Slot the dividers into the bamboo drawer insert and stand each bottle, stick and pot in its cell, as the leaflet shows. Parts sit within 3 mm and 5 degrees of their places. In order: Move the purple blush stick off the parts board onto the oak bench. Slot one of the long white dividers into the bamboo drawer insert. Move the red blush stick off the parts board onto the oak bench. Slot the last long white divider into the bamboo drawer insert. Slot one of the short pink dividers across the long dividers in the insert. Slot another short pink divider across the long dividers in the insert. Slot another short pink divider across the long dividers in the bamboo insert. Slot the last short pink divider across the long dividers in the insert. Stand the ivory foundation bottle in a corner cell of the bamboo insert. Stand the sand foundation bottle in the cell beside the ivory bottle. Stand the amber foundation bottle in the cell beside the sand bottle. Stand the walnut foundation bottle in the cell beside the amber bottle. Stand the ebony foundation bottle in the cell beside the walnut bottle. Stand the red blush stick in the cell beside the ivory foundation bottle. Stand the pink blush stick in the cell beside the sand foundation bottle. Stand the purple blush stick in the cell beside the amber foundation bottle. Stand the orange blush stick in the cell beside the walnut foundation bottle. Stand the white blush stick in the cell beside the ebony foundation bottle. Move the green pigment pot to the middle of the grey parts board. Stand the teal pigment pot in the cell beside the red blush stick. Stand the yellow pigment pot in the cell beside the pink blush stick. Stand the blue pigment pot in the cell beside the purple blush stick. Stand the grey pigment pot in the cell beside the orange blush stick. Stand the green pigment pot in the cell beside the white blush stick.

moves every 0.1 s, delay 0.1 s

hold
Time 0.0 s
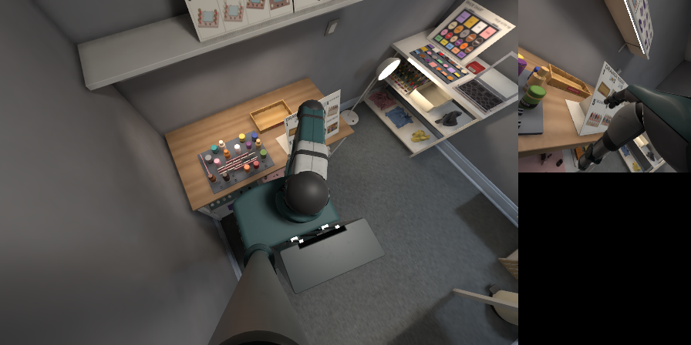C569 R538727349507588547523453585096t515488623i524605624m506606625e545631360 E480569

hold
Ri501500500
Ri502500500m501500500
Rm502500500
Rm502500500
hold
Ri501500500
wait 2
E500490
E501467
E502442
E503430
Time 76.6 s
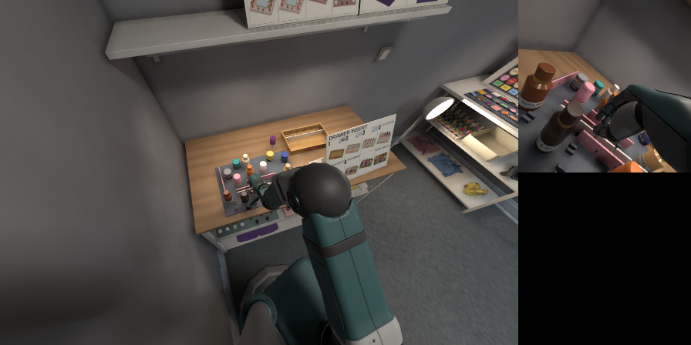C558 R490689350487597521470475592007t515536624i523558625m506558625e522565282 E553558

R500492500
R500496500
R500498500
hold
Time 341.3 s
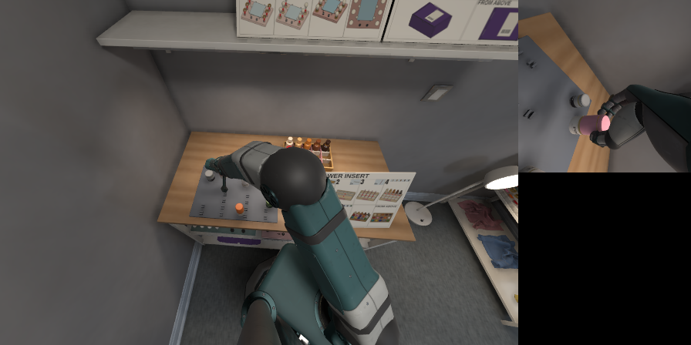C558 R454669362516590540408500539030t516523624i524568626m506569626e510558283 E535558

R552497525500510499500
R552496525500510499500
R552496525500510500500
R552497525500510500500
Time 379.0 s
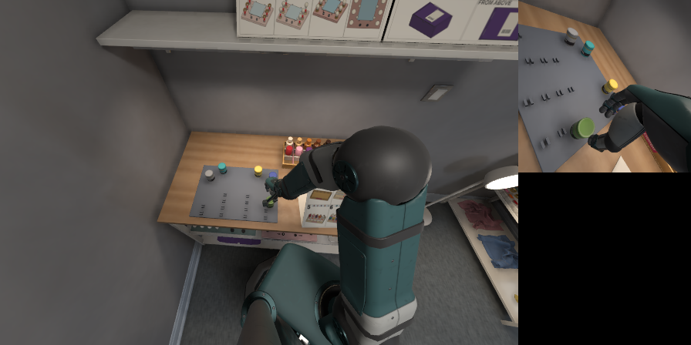C558 R511683333504599488467512594045t515516624i523577625m507577625e534545280 E535558

R499509499
R500504500
hold
hold
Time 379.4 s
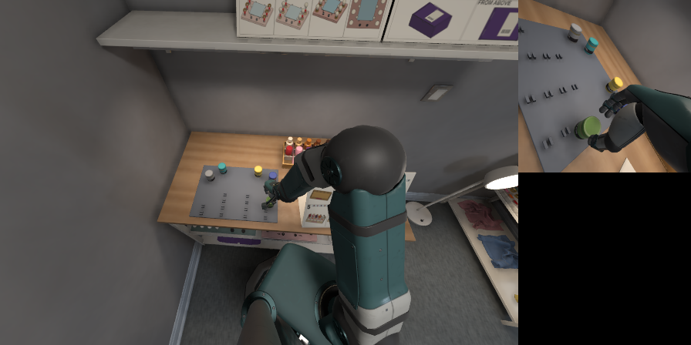C558 R511687333504599488467512594045t515516624i523577625m507577625e532549284 E535558

hold
Rt500497500i500503500m500502500
hold
Rm500502500
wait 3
R500505500
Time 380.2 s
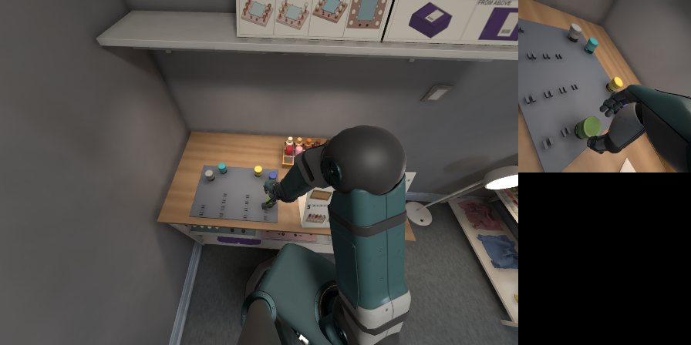C558 R511687333504599488467512594051t515514624i523580625m507580625e532549284 E535558

R499514500
R499521500
R500522500
R500516499
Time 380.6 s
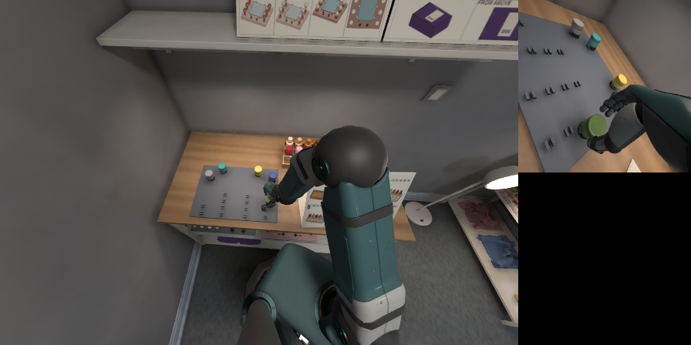C558 R511694333504599488467512594051t515514624i523580625m507580625e530552288 E535558

R500507499
hold
hold
Rt500506500i500495500m500495500
hold
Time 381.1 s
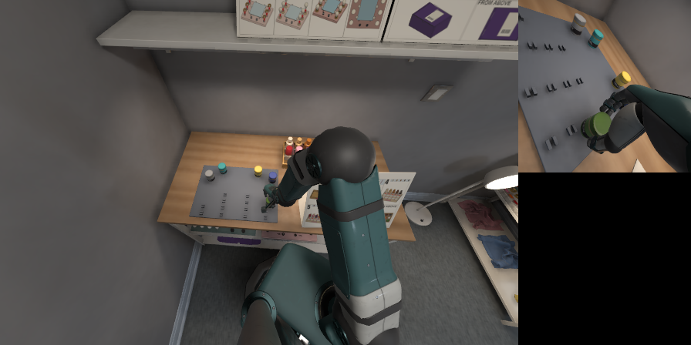C558 R510697333504599488467512594051t515514624i523580625m507580625e529556291 E535558

Ri500495500m500495500
Rt500504500i500495500m500495500
Rt500504500i500495500m500495500
Rt500499500i500495500m500501500
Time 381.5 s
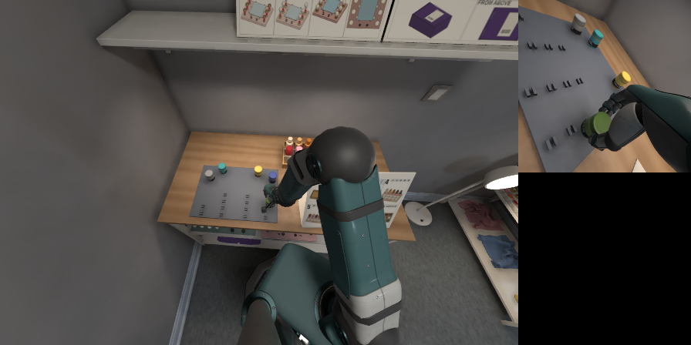C558 R510697333504599488467512594040t515519624i523574625m507574625e529556291 E535558

Rt500502500i500499500m500499500
Rt500508499i500498499m500497499
Rt501511498i500497499m500495499
Rt501508499i500497499m500496499
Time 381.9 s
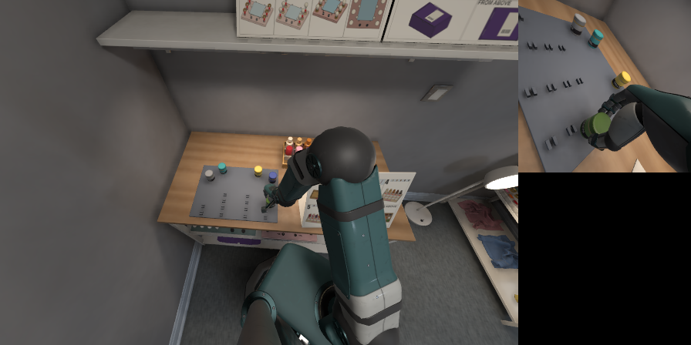C558 R510697333504599488467512594038t515519624i524572625m507573625e529556291 E535558

R500498500t501508499
R499490501i499496500
R495482504500499500500t500509498i499495499m499494498
R485479513500497500500t500510498i499494499
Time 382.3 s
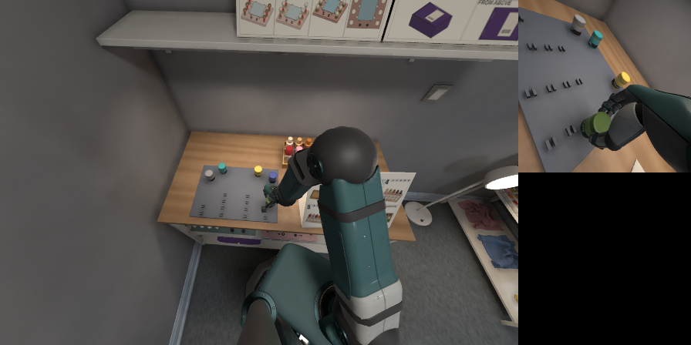C558 R510696333504599488467512594037t516520624i524572625m507573625e530554290 E535558

R474480522500496500500
R466487528500495500500
R463494531500495500500
R462497532500495500500
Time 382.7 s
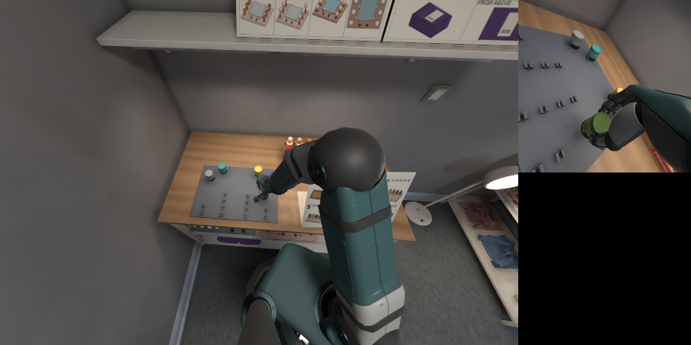C558 R500687341505599489462512592036t515520624i524572625m506572625e527552287 E535558

R462498531500495500500t501512498m500494499
R463499530501496500500t501513498i499494499m500493499
R467501527501497501500t501514498i499493499
R479507516
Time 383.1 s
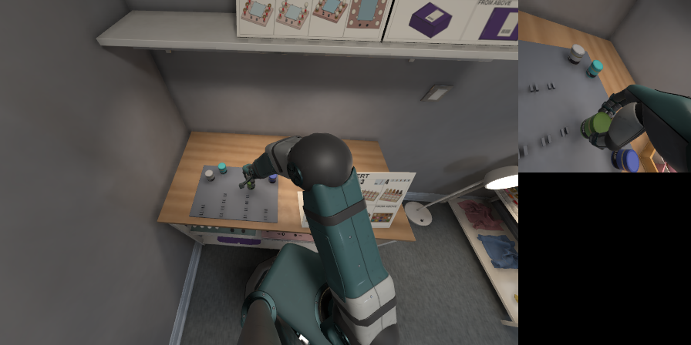C558 R484686355506599489455513588036t515520624i523572625m506572625e521559291 E535558

R492512505m500493498
R499509500
R500505499
hold
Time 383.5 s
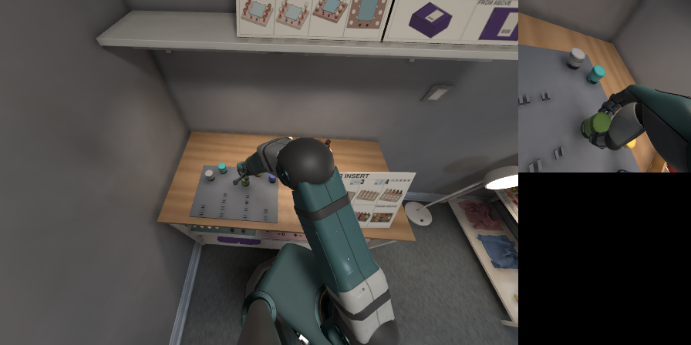C558 R479690359505599489454512588036t515521624i523572625m506572626e518564294 E535558

hold
hold
R500504500502499500500
R500509500503498500500
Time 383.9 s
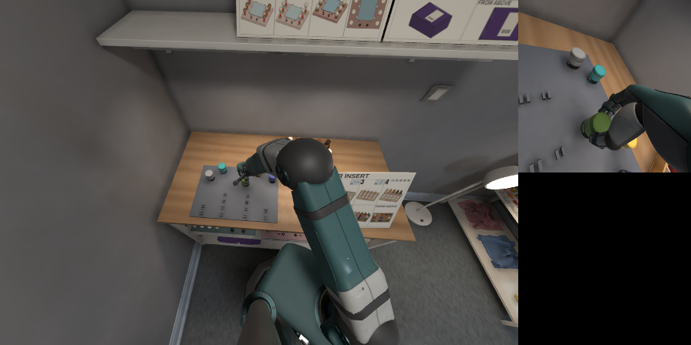C558 R479691359505599489454512588036t515521624i523572625m506572626e518565294 E535558

R500511499
R500511499
R500508500501500500500
R500505500
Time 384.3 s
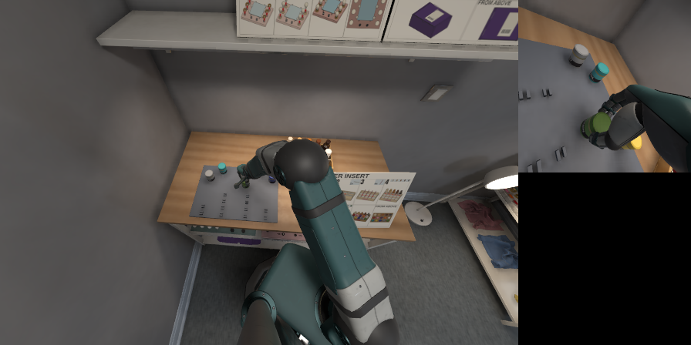C558 R479695359505600492452510587036t515521624i523572625m506572626e517567296 E535558

R501503499500500500500
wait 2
Rt500513498
R500501500t500510498i500495499m500494498
Rt500503500i500498500m500498500
Rt500499500i500501500m500501500
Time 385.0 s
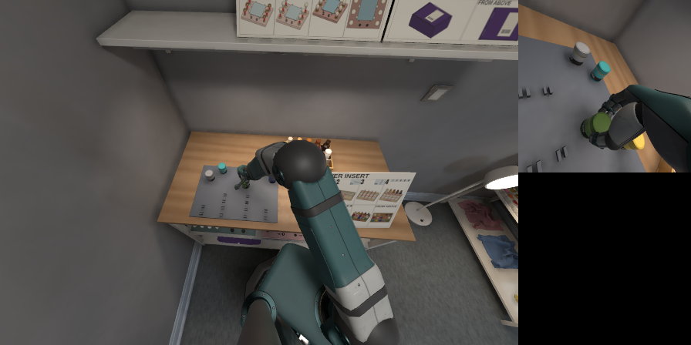C558 R479697359505600492452509587036t515521625i524572625m506572626e516568296 E535558

Rt500497500i500503500m500503500
Rt500495500i500505500m500505500
Rt500494500i500508500m500507500
R500499500t500496500i500505500m500505500
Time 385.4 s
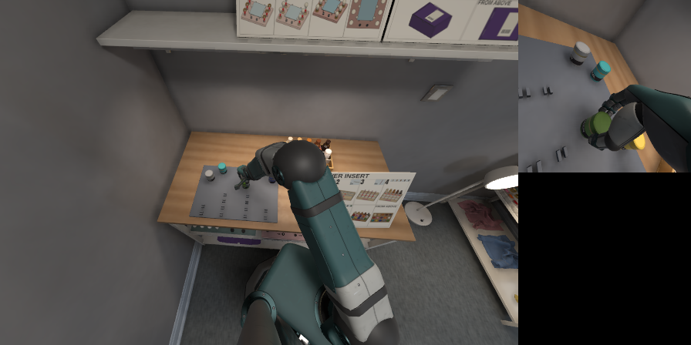C558 R479697359505600492452509587042t515517625i524575626m506576626e516569296 E535558

hold
hold
Rm500499500
R500498500
R502487500500501500500
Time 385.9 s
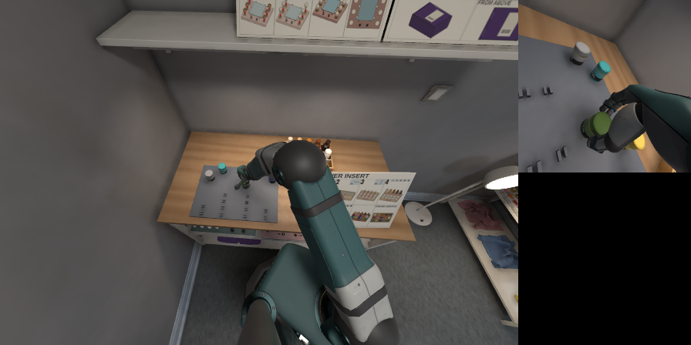C558 R479697359505600492452509587051t515514625i524580626m506580626e516568296 E535558

R505475501500502501500
R512464504500507503500
R520457507500512506500
R527456508500515507500
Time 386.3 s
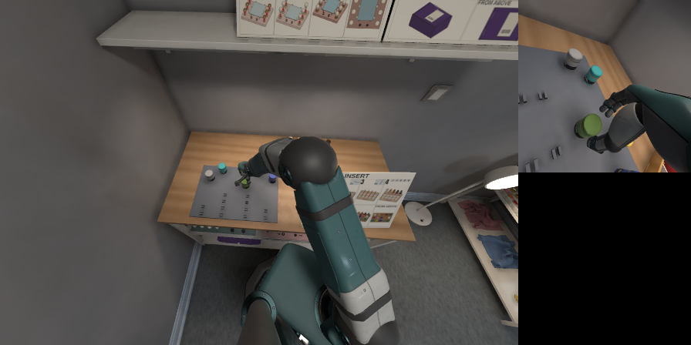C558 R481687360503600492456508590051t515513625i524580626m506580626e520562293 E535558

R530459509501517508500
R531461510501517508500
R531461510501517508500
R531460509501517508500
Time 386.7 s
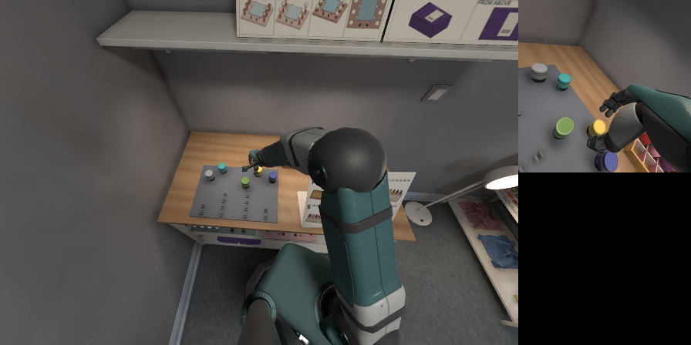C558 R492669364489599494479503598051t515513625i524580626m506580626e529550285 E535558

R531460509501517508500
R532460510501517508500
R532461509501517508500
R531461509502516509500
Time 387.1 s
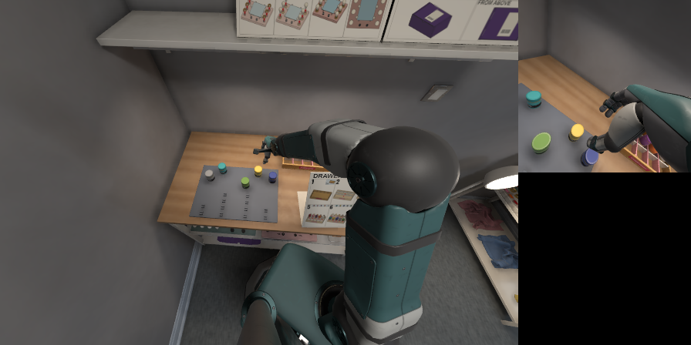C558 R505651368475597500504501600051t515513625i524580626m506580626e538541276 E535558

R530463508502515508500
R524471507501512507500
R516481505501508505500
R509490503501504502500
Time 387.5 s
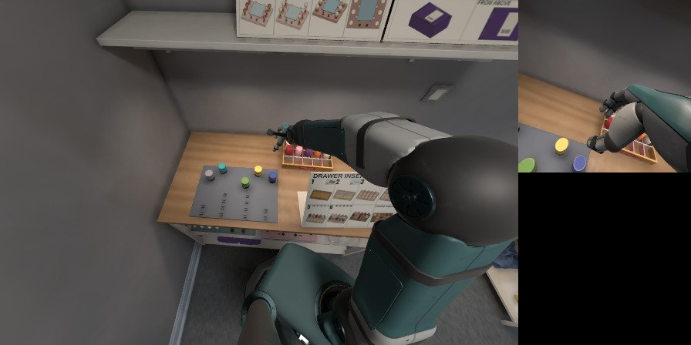C558 R516635372465593509526500596051t515513625i524580626m506580626e543536268 E535558

hold
hold
hold
hold
B499500495
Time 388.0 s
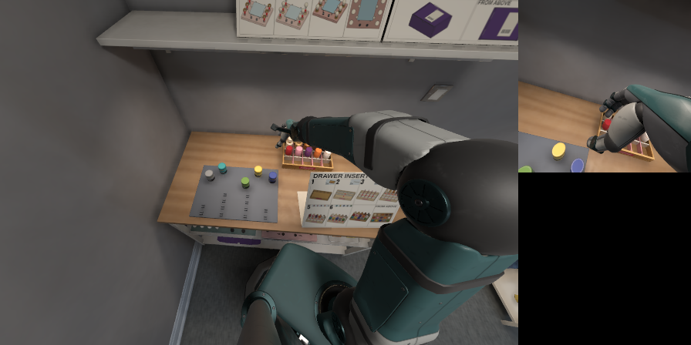C558 R518633373463592512530500595051t515513625i524580626m506580626e544536266 E535558

B497500485
B495500473
R501500500 B493500463
B491500454
